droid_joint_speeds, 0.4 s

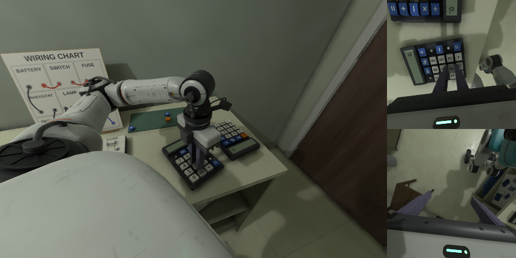R joints 12 129 16 99 -46 108 -163, 300 -410 325, 0 0 -100, 0 100 0, 128. L joints 68 69 -59 134 -89 103 59, 322 270 50, 0 0 -100, -8 -100 0, 20. Torso joints 255. Base. Head 49 40. Camera 126 64 434, 51 57 -64, 75 -66 0

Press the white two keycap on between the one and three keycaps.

[0.00, 0.00, 0.00, 0.00, 0.00, 0.00, 0.00, 0.00, -0.04, 0.01, -0.03, 0.00, -0.06, -0.04, -0.02, 0.73, 0.000, 0.000, 0.000, 0.000, 0.00, 0.00]
